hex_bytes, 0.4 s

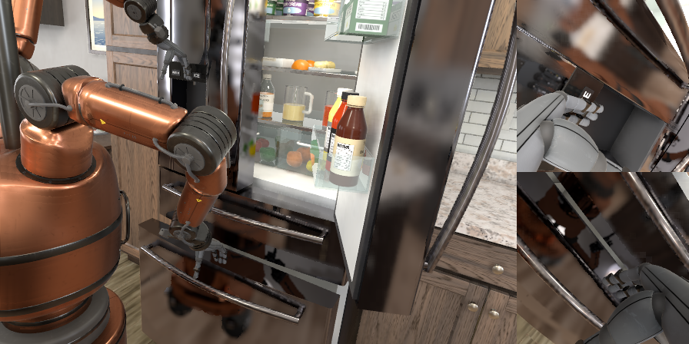R -98 584 853, 0 100 0, 52 0 86, 81, tips 13 -11 103, 18 89 104, 3 90 105, -11 90 102. L -252 89 1133, 0 100 0, -72 0 -70, 81, tips 13 10 103, 18 -89 104, 3 -89 105, -11 -90 102. Camera 1270, 3 32 95, 100 -8 0

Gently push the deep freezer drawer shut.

8BB675C20800800800000800800800800800800800800800800800800800800800800800800000800800800800800800800800800800800800
